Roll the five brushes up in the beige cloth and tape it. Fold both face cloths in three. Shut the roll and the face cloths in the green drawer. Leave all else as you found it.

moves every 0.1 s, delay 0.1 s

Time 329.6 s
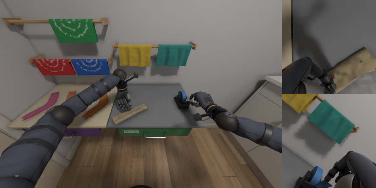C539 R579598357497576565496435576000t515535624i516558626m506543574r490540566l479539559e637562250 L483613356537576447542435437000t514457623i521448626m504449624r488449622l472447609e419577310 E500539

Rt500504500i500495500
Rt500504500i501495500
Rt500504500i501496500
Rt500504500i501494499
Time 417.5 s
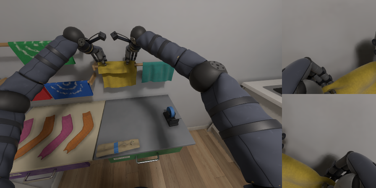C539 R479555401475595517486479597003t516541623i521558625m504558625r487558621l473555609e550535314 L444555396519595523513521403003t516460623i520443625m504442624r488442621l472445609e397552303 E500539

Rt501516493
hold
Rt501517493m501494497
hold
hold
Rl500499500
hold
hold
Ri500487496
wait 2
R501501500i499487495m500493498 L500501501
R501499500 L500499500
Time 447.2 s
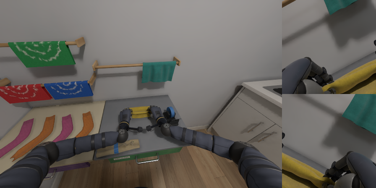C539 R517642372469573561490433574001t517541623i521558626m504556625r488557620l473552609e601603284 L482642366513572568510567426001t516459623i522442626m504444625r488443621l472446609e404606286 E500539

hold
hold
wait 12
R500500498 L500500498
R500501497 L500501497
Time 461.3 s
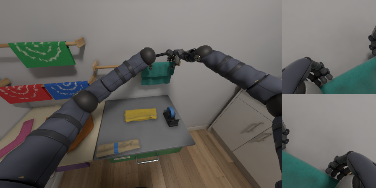C539 R550559406471584545488450586046t515516625i521577625m504577625r488578622l473580609e610549297 L516559401516584552512550414046t515484625i521423625m504423625r487422622l472421610e446563317 E500539

R499500501 L500500501
R499501503 L499501503
R500502504m500499500 L499502504
R500503504 L499502504
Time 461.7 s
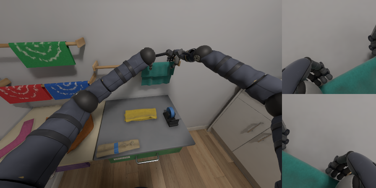C539 R550559407471584545488450586046t515516625i521577625m504577625r488578622l473580609e609549298 L515559402515584551512550414046t515484625i521423625m504423625r487422622l472421610e446563317 E500539

R499501504499500500500 L500501504499500500500
R499499504498500500500 L500500504498500499500
R499497504497500500500m500501500 L499498504496500499500
R499497505495500499500 L499498504495500499500
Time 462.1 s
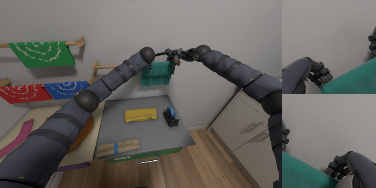C539 R550559408471586543488453587046t515516625i521577625m504576625r488578622l473580609e607548299 L515559403516586549512547413046t515484625i521423625m504423625r487422622l472421610e448562317 E500539

R499498505493501499500 L499498505494500499500
R499500504492500499500 L499499505492500499500e507487500
R500500504491500498500e485490509 L499500504490500499500e506481500
R500500504490500498500e483488509 L500501503490500499500e506479500
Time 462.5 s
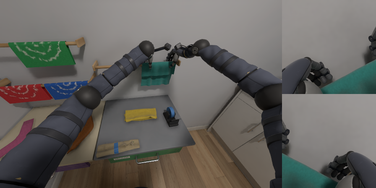C539 R550559410473591532487464592046t515516625i521577625m504577625r488578622l473580609e601545303 L515559405517591538513536408046t515484625i521423625m504423625r487422622l472421610e451555317 E500539

R499500504490500498500 L499500503490500499500e509479499
R499501504491500499500 L499500504491500499500e510480498
R499501503493500499500 L499500504493500499500e509484498
R500500502495500499500 L500500502495500499500e506489498
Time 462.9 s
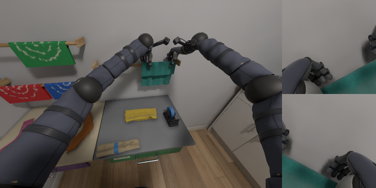C539 R550560411474595519486477596046t515516625i521577625m504577625r488578622l473580609e594541307 L515559406519595525513523404046t515484625i521423625m504423625r487422622l472421610e455547316 E500539

R500499501497500499500 L500500500497500499500
hold
hold
hold
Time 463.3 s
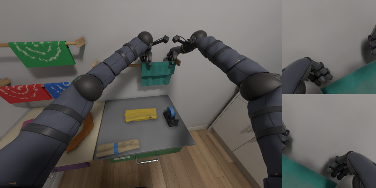C539 R549560411475595517486480597046t515516625i521577625m504577625r488578622l473580609e591541308 L515560406520595523513521403046t515484625i521423625m504423625r487422622l472421610e456546316 E500539

Rt500505500i500495500m500495500r500495500l500496500 Lt500494500i500505500m500505501r500505500l500505500
Rl500491500 Lm500509501l500509500
Rt500505500i500495500m500495500r500495500l500496500 Lt500494499i500505500m500505500r500505500l500504500
Rt500505500i500495500m500495500r500495500l500496500 Lt500495500i500505500m500505500r500505500l500504500
Rt500505500i500495500m500495500r500495500l500497500 Lt500495499i500502499m500501499r500508500l500505500
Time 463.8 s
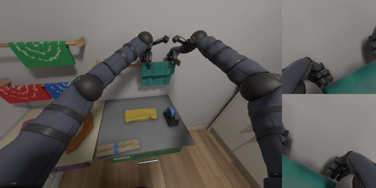C539 R550560411475595517486479597036t515521625i521572625m504572625r488573622l473573610e591541307 L515560406520595523513521403033t515477624i521429625m504430625r487427622l472427610e455546316 E500539

Rt500503499i500499500m500499500r500494500l500494500 Lt499500500i500501500m500501500r500504500l500502500
Rt500501500i500499500m500499500r500497500l500497500 Lt500497499i500502500m500501500r500505500l500504500
Rt500505499i500498500m500499500r500495500l500495500 Lt501490498i500506499m500503499r500504500l500504500
Rt501511498i500494499m500497499 Lt501483496i500509498m500505499
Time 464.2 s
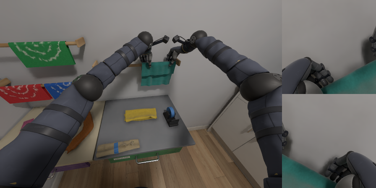C539 R550560411475595517486479597030t515524624i521569625m504569625r488567622l473568610e591541307 L515560406520595523513521403027t515474624i521432625m504432625r487434622l472432610e455546316 E500539

Rt500501500i500499500m500499500r499500500l500500499
Ri500502500r500504500l500504500 L499499501t501490498i500504500r500503500l500502500
Rr500504500 Lt501493499i500503500l500503500
Lt500495499i500502500r500504500
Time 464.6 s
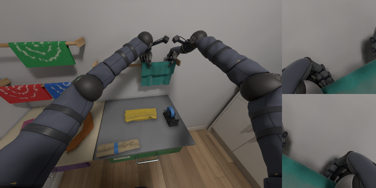C539 R550560411475595517486479597027t515525624i521567625m504567625r487567622l473569609e591541308 L515560406520595523513521403022t515472624i521435625m504435625r487436622l472435610e455546316 E500539

Rl500501500 Lt500496499r500504499l500503500
Lt500496499i500501500m500501500
Lt500497499
Li499500500
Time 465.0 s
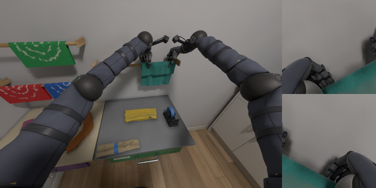C539 R550560411475595517486479597028t515525625i521568625m504567625r487568622l473570609e591541307 L515559407520595523513521403023t515473624i521436625m504435625r487437622l472437610e455546316 E500539

Rt500502500 Lt500497500
L499501500t500497500
Li501500500
hold
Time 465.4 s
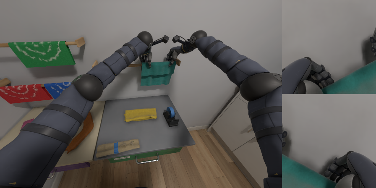C539 R550560411475595517486479597028t515525625i521568625m504567625r487568622l473570609e591541307 L515560407520595523513521403023t515474625i520435625m504436625r487437622l472437610e455546316 E500539

Lr501503499
Rt500502499
hold
Lt500498499
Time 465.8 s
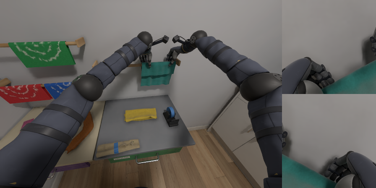C539 R550560411475595517486479597028t515525625i521568625m504567625r487568622l473570609e591541307 L515560407520595523513521403023t515474625i521435625m504436625r488437622l472437610e455546316 E500539

hold
hold
Rt500503500 Lt500497500
hold
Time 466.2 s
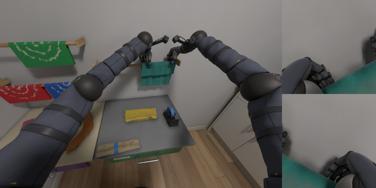C539 R550560411475595517486479597028t515525624i521568625m504567625r487568622l473570609e591541307 L515560407520595523513521403024t515474624i521435625m504436625r488438622l472437610e455546316 E500539

hold
hold
Rt500505499i500498500m500497500r500496500l500497500 Lt500496499
Rt500504499i500499500m500499500r500494500l500495500 Lt500492498i499503499m500501500
Rt501511497i500496499m500498499l500495500 L500500499t500487497i499505499m500503500
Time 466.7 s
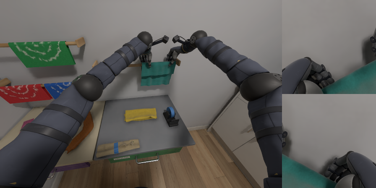C539 R550560411475595517486479597026t515526624i521567625m504566625r487565622l473568609e591541307 L515560407520595523513521403023t515474625i521436625m504436625r488437622l472437610e455546316 E500539

Rt500502500i500501500m501500500r500498500
R499500500t501510498i500497499m500498499r500498500l500498500 Lr500502499
Rt501517495i500493498m500496499 Ll500502499
Rt502522493i499490497m500495498 Lt500491498i500503499
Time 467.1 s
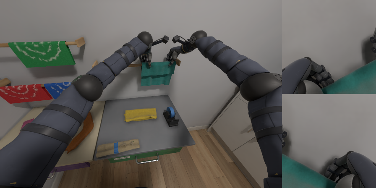C539 R549560411475595517486479597022t515527624i521564624m504564624r487563622l473564610e592541307 L515560406520595523513521403021t515472624i521436625m504436625r487437622l472437610e455546316 E500539

R500499500i499492498m500495499l500499500 Lt500493499r500501499e498495500
L499499500t500494499i500502500m501501500
R500498500r500497499 L499498499t500495499r500501500
R500497500l500498500 L500497499t500495499i500501500r500501500l500502500e500494500
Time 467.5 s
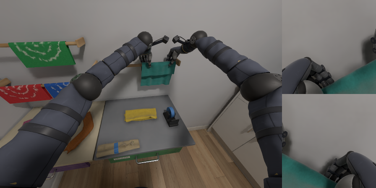C539 R549560411475595517486479597021t515528624i520564624m504564625r487563622l473564610e592541307 L515560406520595523513521403022t515473625i521436626m504436626r487436622l472437609e454545316 E500539

R500496500t502519495 L500497499t500496499m500502499r500501500l500503500e498491499
Rt502518495i500494499 L500496499e499493499
R500495500t502516496r501496499 L500496499e499494499
R500495499t501515496i500495499m500497499l500498499 L500497499e500495499
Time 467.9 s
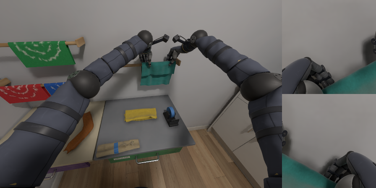C539 R550559411475595516486480597021t515527624i521563625m504563625r487563622l473563610e591540307 L515558406520595523513521403022t515473625i521436625m504436625r487436622l472439609e454542315 E500539

Rt501513497i500496499 Le499497499
Rt501510498i500499500 Lt500497500
Rt501507499m501498500r500498499
Rt500505499i501500500
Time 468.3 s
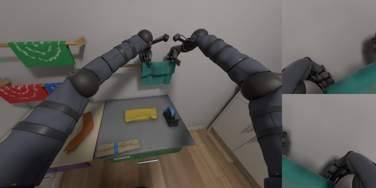C539 R550558411475595517486479597019t515529624i521562625m504563625r488563622l473561609e592540307 L515558406520595523513521403021t515473625i521436625m504436625r487436622l472440609e454541316 E500539

Rt500504499l500499500
R499501501t501509498i500498500m500497499 Lt501493498i500503499m500502499
R499500501t501515496i499495499m500495499 L500500500t501488497i500505499m500504499r500502499
Rt502518495i499493498m500495498r500497499 L500499500t501485496i500507498e499495499
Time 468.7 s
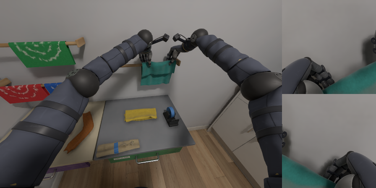C539 R550558411475595517486479597018t515529624i521562625m504563625r487563622l473560609e591540308 L515558406520595523513521403019t515471624i521437625m504436625r487436622l472440609e454541316 E500539

R500499501m500494498 L500498500t501484495i500507498m500505498e499493499
R500498500t501516495m500495498l500499500 Lm500505498e499494499
Rt501513496i500496499 L499500501t501489497
R500501502t500509498i500499500m500496499r500498499 L499501502t500492498i500503499m500504499
